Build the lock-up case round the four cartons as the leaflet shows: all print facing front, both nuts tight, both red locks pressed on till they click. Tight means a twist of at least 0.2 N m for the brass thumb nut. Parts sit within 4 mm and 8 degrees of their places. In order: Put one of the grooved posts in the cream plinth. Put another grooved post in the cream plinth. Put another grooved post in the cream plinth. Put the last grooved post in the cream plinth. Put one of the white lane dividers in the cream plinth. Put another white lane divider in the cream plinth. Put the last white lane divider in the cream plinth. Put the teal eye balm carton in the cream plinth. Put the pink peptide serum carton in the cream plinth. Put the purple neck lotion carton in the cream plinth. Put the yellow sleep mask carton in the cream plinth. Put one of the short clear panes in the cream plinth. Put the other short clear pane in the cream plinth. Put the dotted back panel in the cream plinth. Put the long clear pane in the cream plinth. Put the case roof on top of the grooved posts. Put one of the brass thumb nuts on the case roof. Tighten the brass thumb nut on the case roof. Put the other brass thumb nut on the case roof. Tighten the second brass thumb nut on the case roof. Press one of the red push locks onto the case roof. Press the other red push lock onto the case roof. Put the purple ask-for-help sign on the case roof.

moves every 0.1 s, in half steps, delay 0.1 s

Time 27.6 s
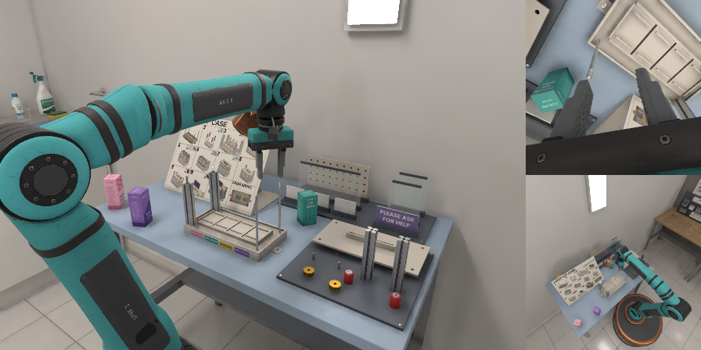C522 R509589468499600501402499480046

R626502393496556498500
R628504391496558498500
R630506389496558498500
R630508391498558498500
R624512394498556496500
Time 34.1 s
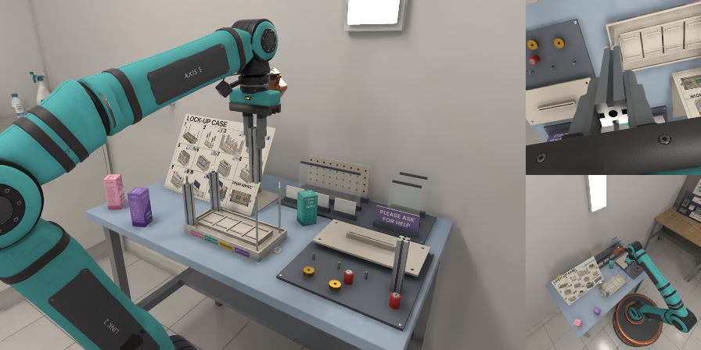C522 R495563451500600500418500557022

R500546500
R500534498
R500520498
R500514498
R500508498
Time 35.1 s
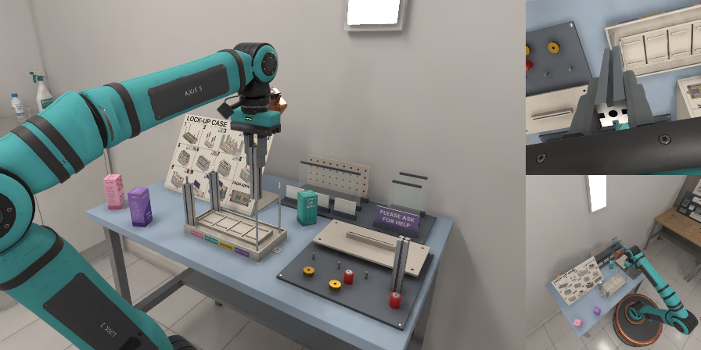C522 R495573451500600500418500557022

R500562500
R500584500
R500602500
R500610500
R500612500
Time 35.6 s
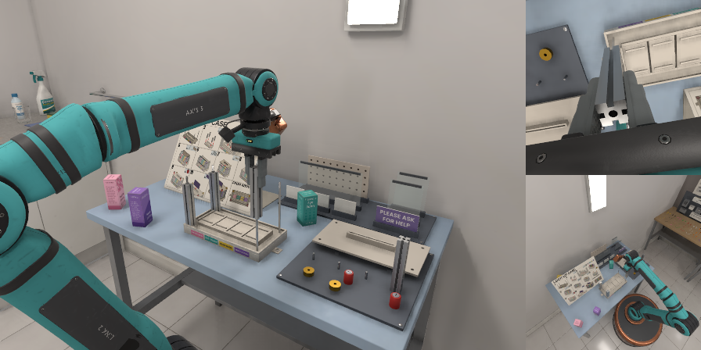C522 R495588451500600499418500557022

R498606500
R500590500
R500570500
R500550500
R500534500
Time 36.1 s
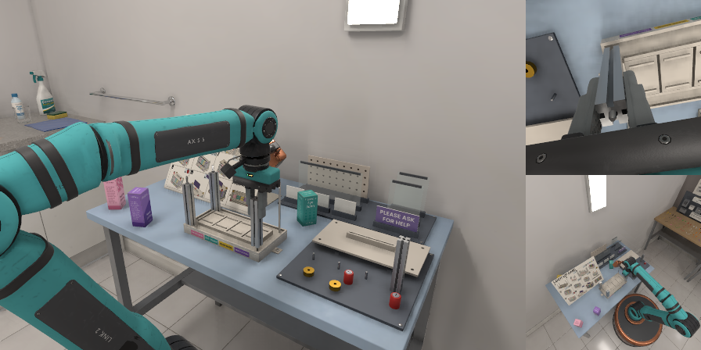C522 R495608451500600500418500557022

R500518500
hold
hold
R500502500500500500514
hold
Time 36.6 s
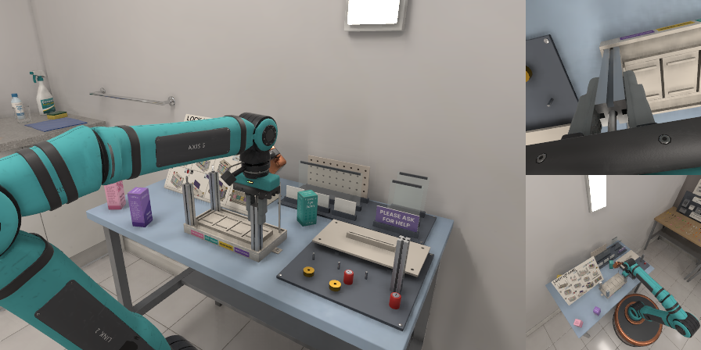C522 R495611451500600500418500557023

hold
hold
R500494500
R500480500
R500460500
R500436498
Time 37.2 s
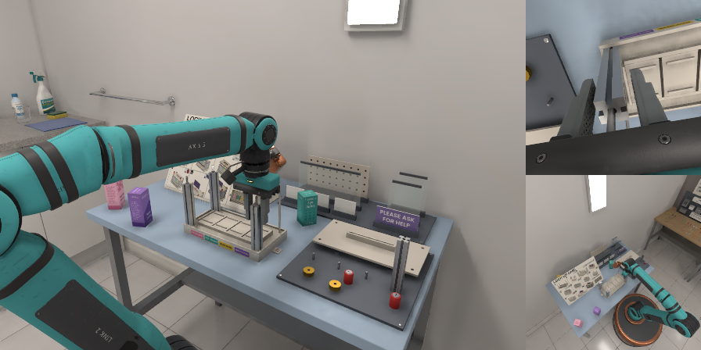C522 R495610452500600500418500557036

R500420498
R504414496500504500500
R515414493500508500500
R543416481500524500500
R574420467500542500500
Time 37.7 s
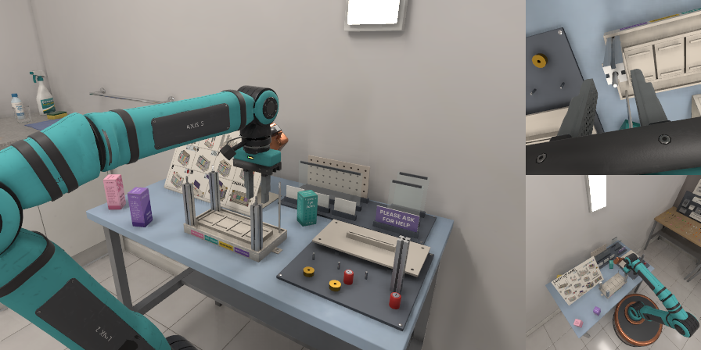C522 R498592450500600500421500561036

R604438453500558500500
R620458444498568500510
R635480437498576500500
R647496432498582500500
R653510429498586500500
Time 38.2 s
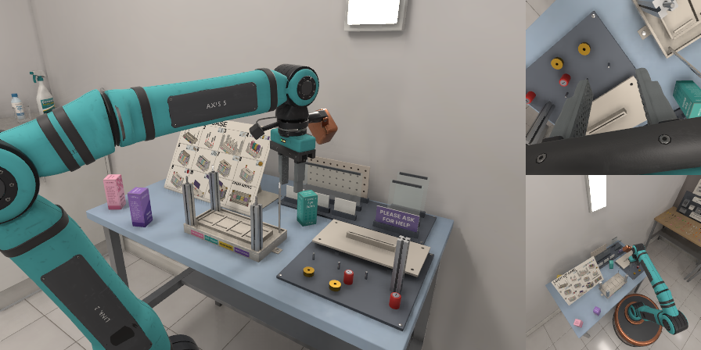C522 R519583441499600501453499588046

R656520427498588500500
R656526427498588498500
R653530429496588498500
R645532432496582498500
R635534435498576498500
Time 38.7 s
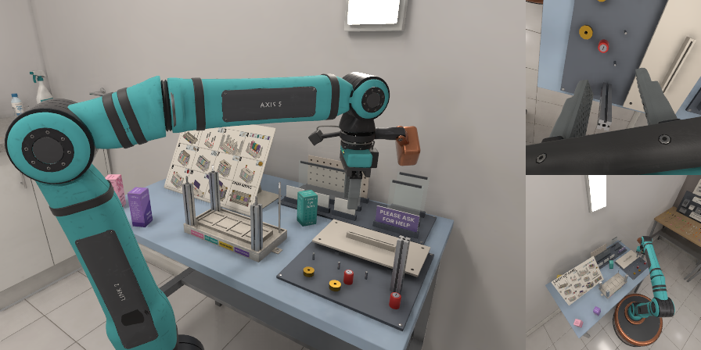C522 R554588425499600501520500598046

R614532444498564498500
R593528454498554498500
R571520467498540498500
R548516475498528498500
R527508486498516498500
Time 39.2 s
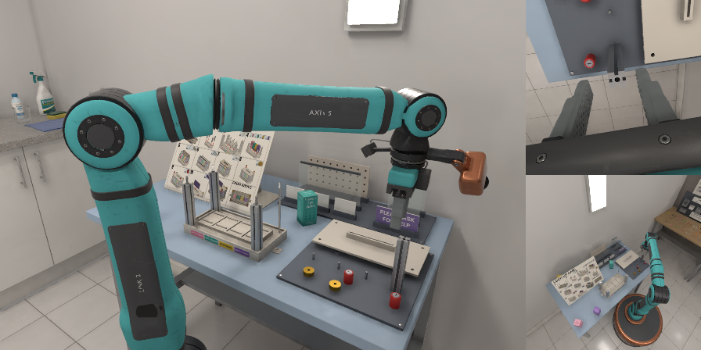C522 R572594417499600501553500585046

hold
hold
R500498498500500500500
hold
hold
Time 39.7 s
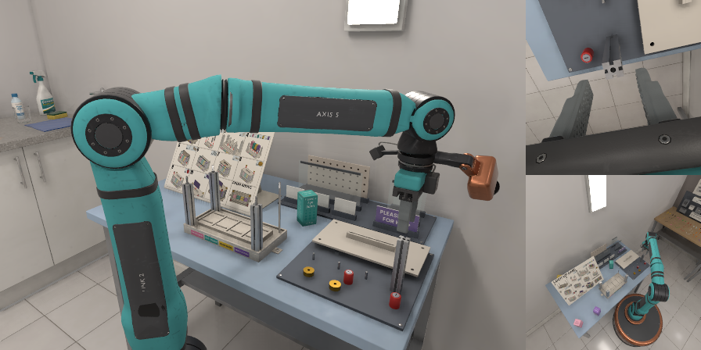C522 R575594415500600500557500582046

R498516498
R498536498
R498560498
R498570498
R496574500
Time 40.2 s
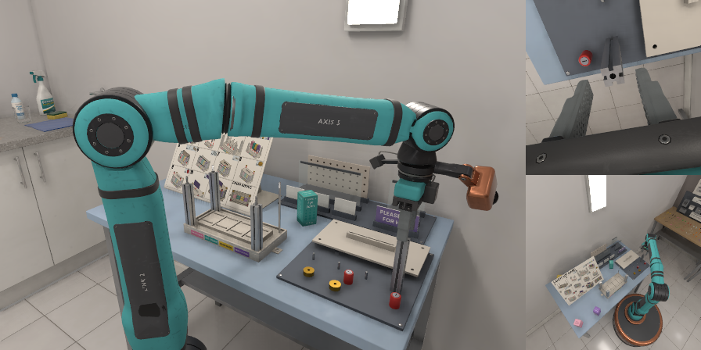C522 R575601415500600500557500582046

R496568500
R496554500
R498540500
R498522498
hold
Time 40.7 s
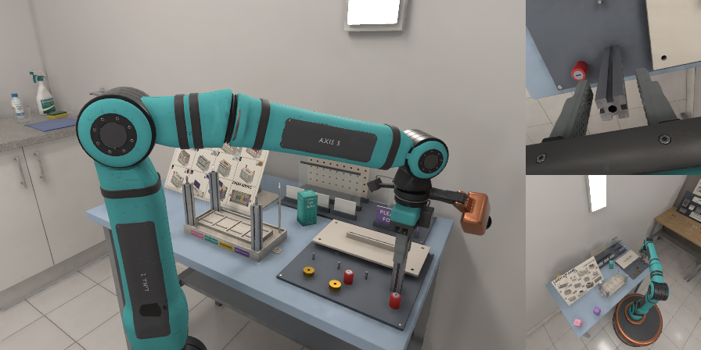C522 R575614415500600500557500582046

hold
R498496500500500500460
R498496500500500500460
R498498500500500500460
R496498500500500500479
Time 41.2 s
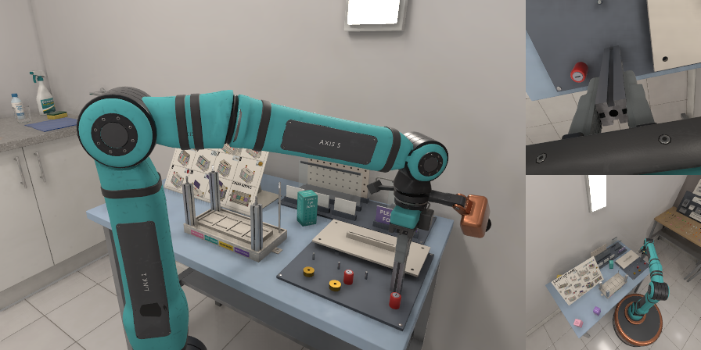C522 R575615415500600500557500582022

hold
hold
hold
R498498498
hold
hold
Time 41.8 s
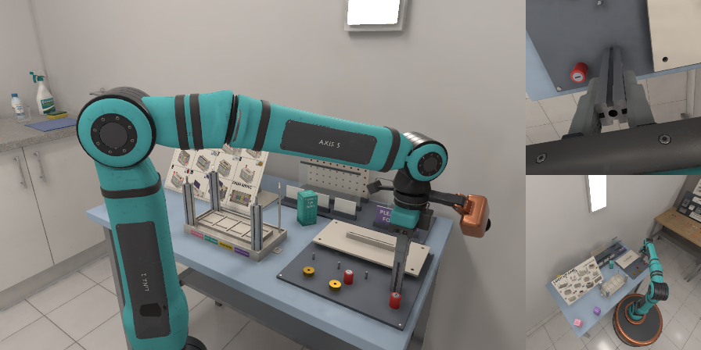C522 R575615415500600500557500582022

R498482498
R498466500
R496452502
R490446505
R475438518
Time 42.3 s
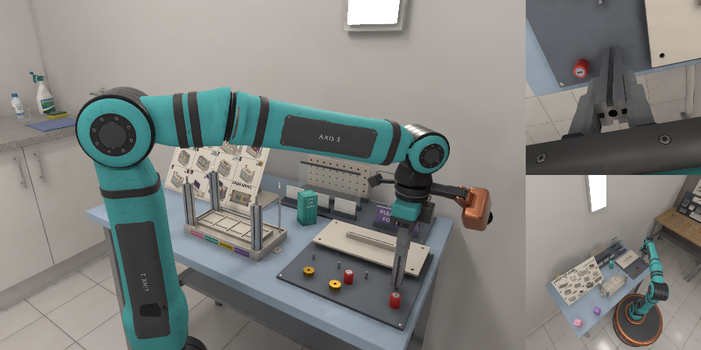C522 R575610415500600500557500582022

R455428535
R432418557
R415412574
R404410585
R397412591
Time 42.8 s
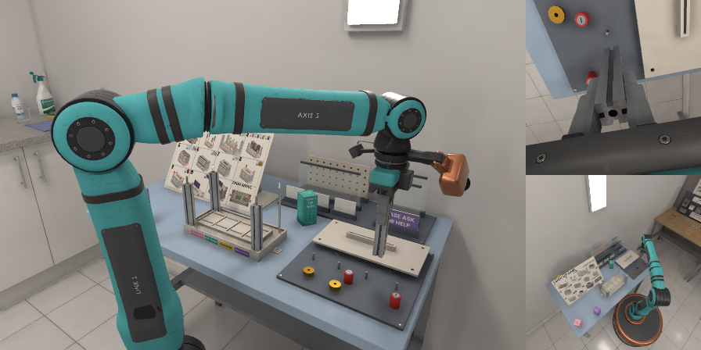C522 R564594425500600499557500582022

R393414593
R393416593
R391420595
R391424595
R391424597
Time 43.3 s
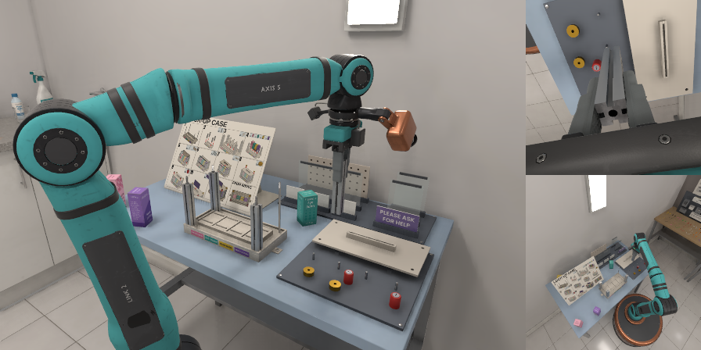C522 R540576447500600499557500582022

R391428597
R393432595
R397440589
R410450578
R423462565
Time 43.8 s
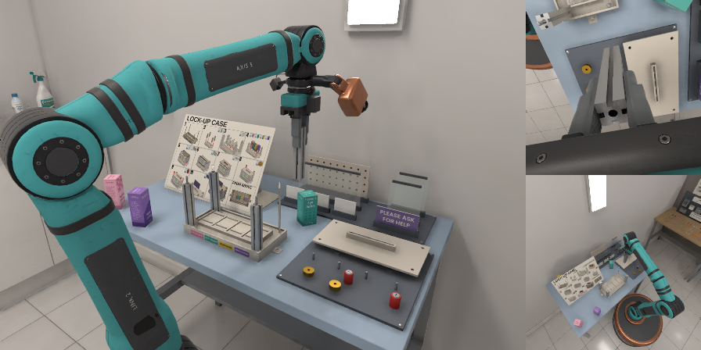C522 R521563465500600499557500582022

R444478548
R462490531
R479498517
hold
R496498502
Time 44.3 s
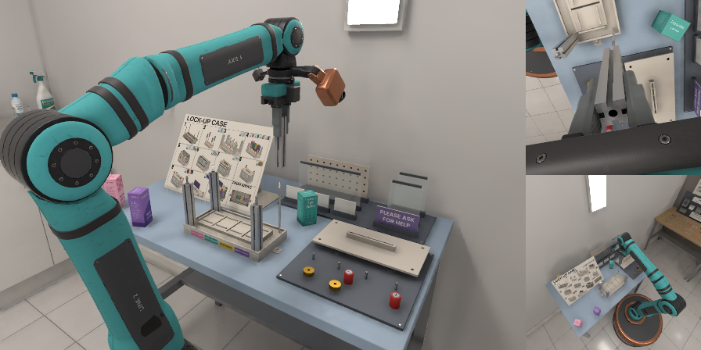C522 R511560473500600500557500582022

hold
hold
R500516498
R500534498
R500550498
R500554498
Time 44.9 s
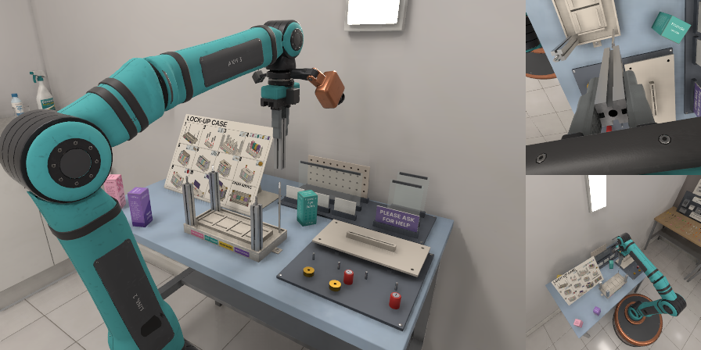C522 R511562474500600500557500582022

R500544498
R500532498
R500520500
R498514500
R498508498
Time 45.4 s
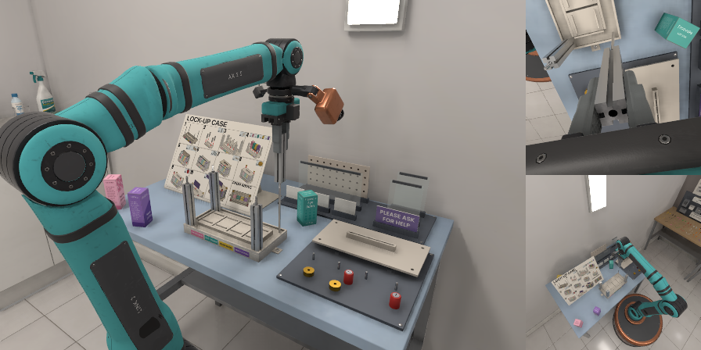C522 R511572474500600500557500582022

hold
hold
hold
R500514500
R500532500
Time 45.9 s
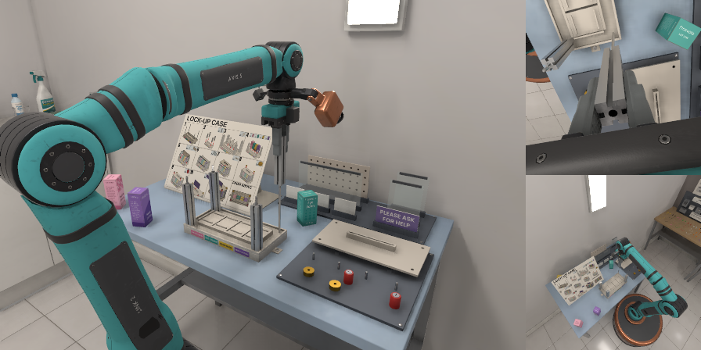C522 R511573474499600500557500582022

R498562500
R498584500
R498602498
R500610498
R500610500
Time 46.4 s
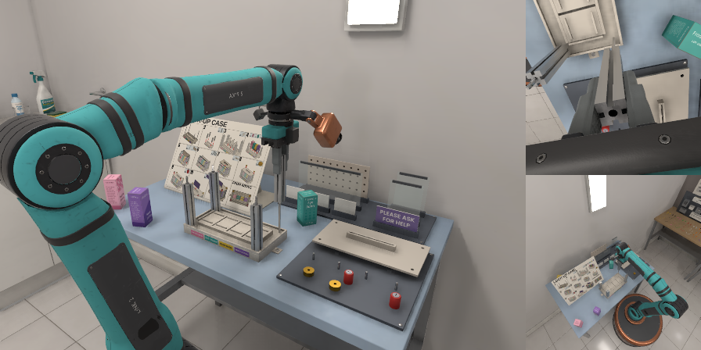C522 R511591474499600499557501582022

R500606500
R500588500
R500570500
R500548500
R500534500
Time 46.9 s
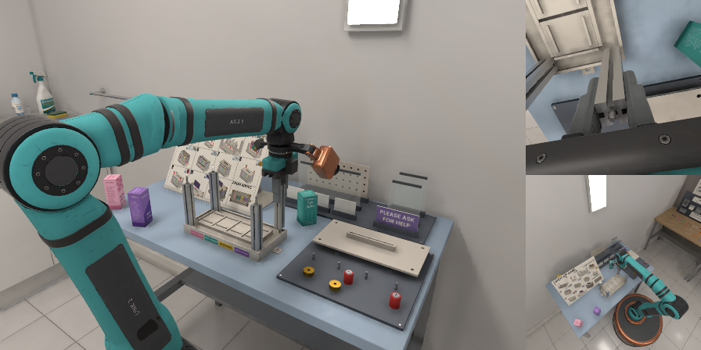C522 R511609474499600500557500582022

R500518500
hold
hold
R500500500500500500514
hold
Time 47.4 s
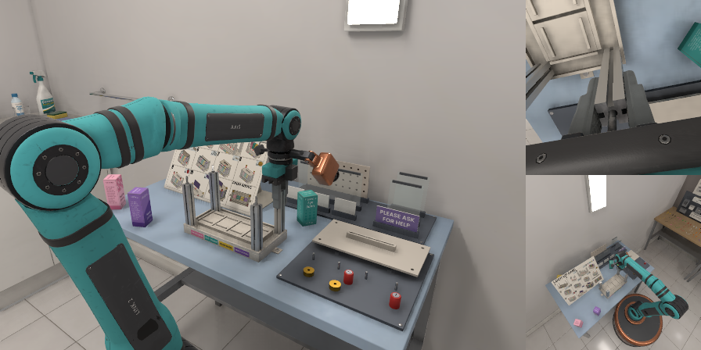C522 R511611474500600500557500582022

hold
hold
R498494498
R498480498
R498460498
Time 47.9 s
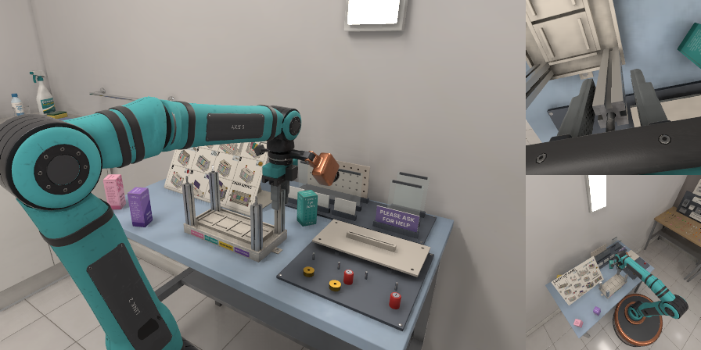C522 R511611474499600500557500582036

R498436498
R500422498
R502416502
R507418509
R522428526498500498500
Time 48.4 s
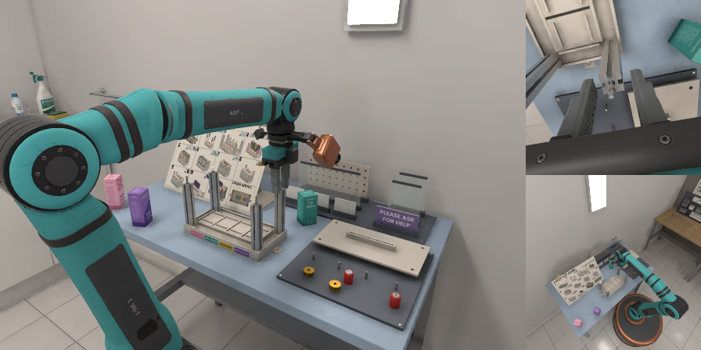C522 R512598474500600500557500582036

R541440547496500496500
R565470577496502494500
R581502600495502492490
R588534616493502489500
R584552622493500489500
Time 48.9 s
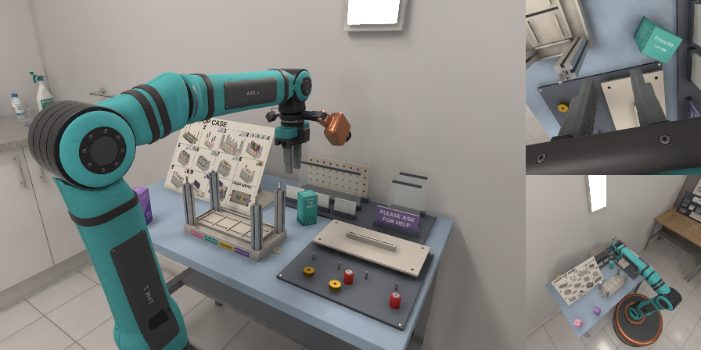C522 R525591490504600497558500581026

R575564626493500487500
R565568627493500487500
R545564625493500487500
R522558618493500487500
R488550591495500488500
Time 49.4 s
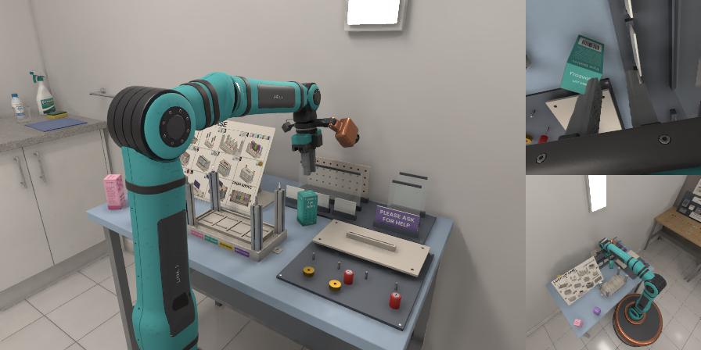C522 R538604516512599490558501581026

R465544564497500490500
R462538531
R475532512
R490522503
R496510500500502500500
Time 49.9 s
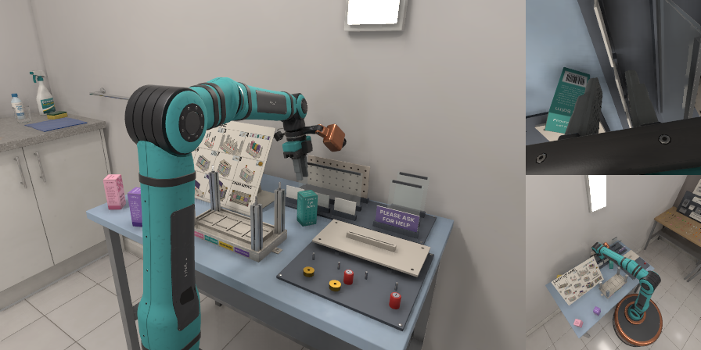C522 R533612525517598488558500581026

hold
hold
hold
R498514498500498500500
R498530496
R498550496
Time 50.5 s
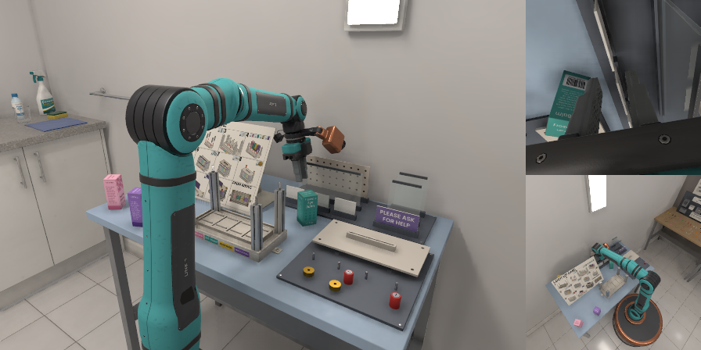C522 R532614525517598488558500581026

R498560496500498500500
R498564496
R498558498
R498546498
R498532498
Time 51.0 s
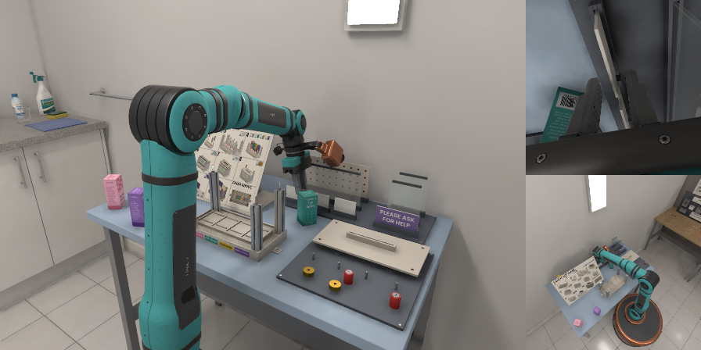C522 R532627524517598488557500582026

R498518498
hold
hold
R500498500500500500474
hold
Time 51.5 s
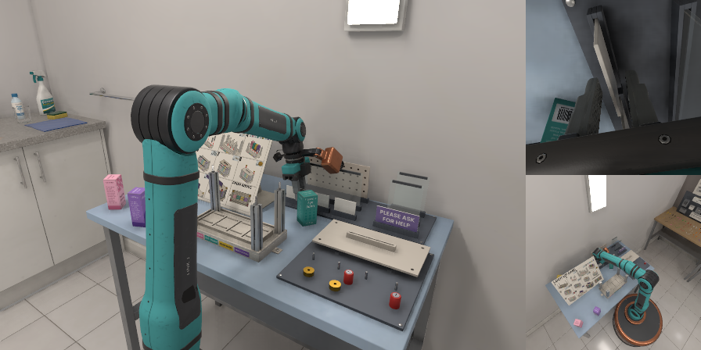C522 R532630524517598488557500582025

hold
R498498498
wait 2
R498482498
R500464498
R506442496502500502500
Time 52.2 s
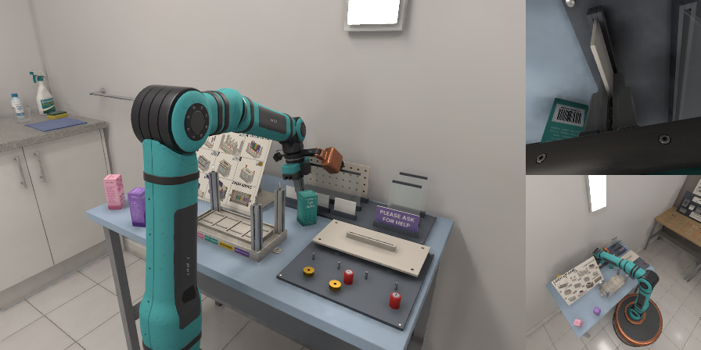C522 R532630524517598488557500582002

R514430497502500504500
R520424501
R521420510
R519418513
R515418511
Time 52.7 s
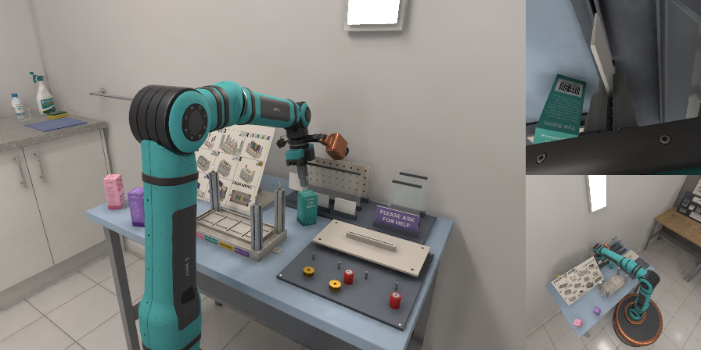C522 R535616525515598489557500582002

R512416507
R510414501
R511412493
R511412487
R511424483
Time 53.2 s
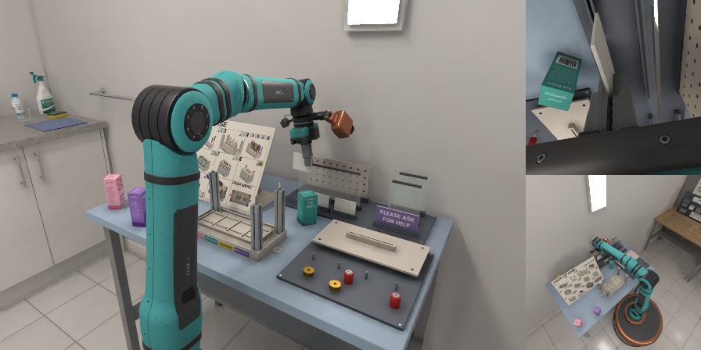C522 R539597526515598489557500582002

R507440484
R495462484500494502500
R477478482502484502500
R450494472502468504500
R424504463502452504500
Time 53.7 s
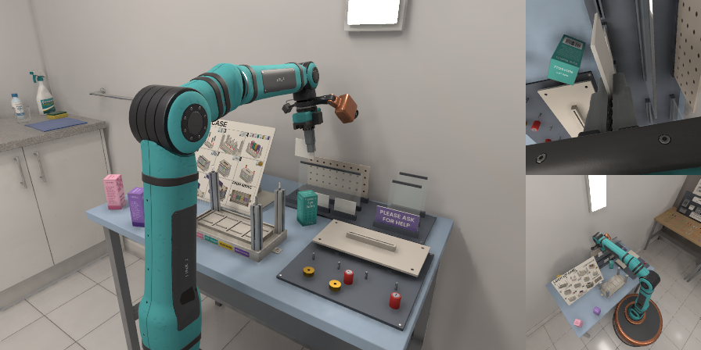C522 R539588523514598489555501584002

R397516453502434506500
R380522445504422506500
R368530441504416504500
R362534438506414504500
R362540436504412502500
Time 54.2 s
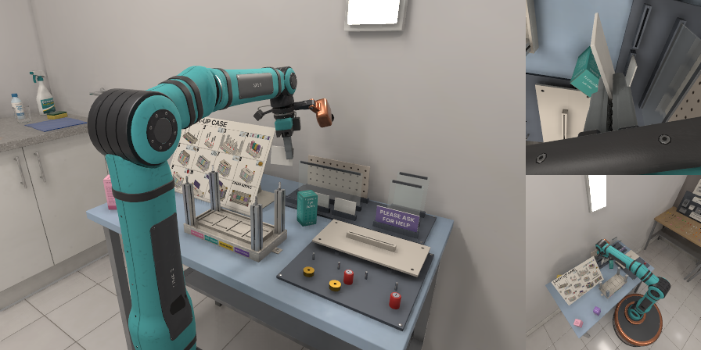C522 R516592513514599498505501600002

R362544436504412500500
R362548436504412498500
R366552438506414496500
R378554443504420496500
R391556450504430496500
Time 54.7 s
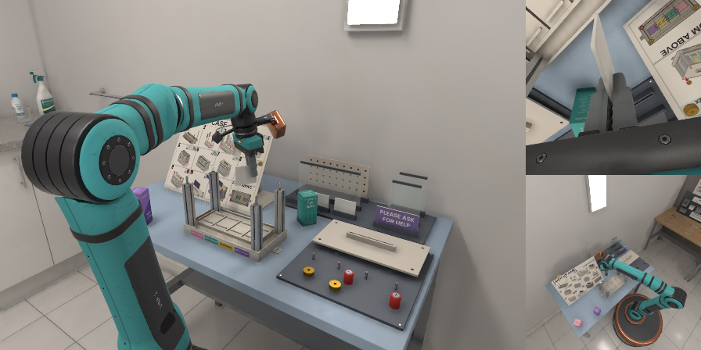C522 R490601501514599509450499587002

R413556460504444496500
R432554469504456496500
R455546479502472498500
R473536486502484500500
R486522493
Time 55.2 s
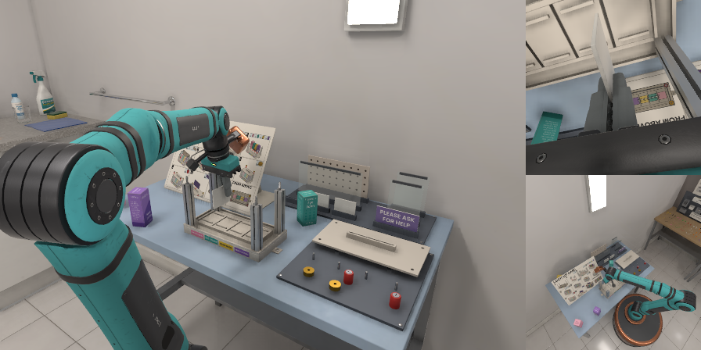C522 R472612493512598516420500560002

R494510496500498500500
hold
hold
hold
R500510500
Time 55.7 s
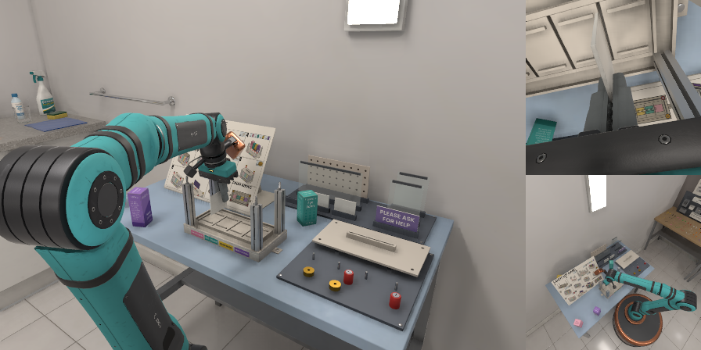C522 R470616493512598517418500558002

R500522500502500498500
R500536500
R500540498502498498500
R500534498
R500526498
